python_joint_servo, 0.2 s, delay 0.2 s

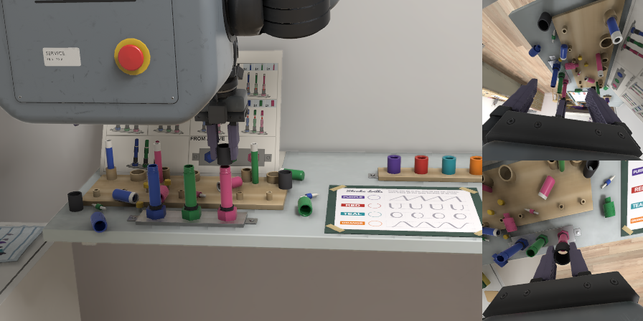R joints 107 17 -120 124 -62 -6 13, 363 -75 148, 12 0 -99, 1 -100 0, 28. L joints 101 53 -116 96 -58 41 24, 455 216 199, -26 -56 -79, 90 -43 1, 94. Torso joints 608. Base. Camera -1018 -364 621, 93 17 -33, 17 -98 -4
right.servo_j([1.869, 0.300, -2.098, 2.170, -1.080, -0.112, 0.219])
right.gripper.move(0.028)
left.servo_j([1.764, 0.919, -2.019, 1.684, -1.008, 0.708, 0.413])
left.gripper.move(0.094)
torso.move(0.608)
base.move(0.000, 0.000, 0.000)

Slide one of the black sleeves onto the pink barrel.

right.servo_j([1.830, 0.290, -2.120, 2.146, -1.065, -0.150, 0.203])
right.gripper.move(0.018)
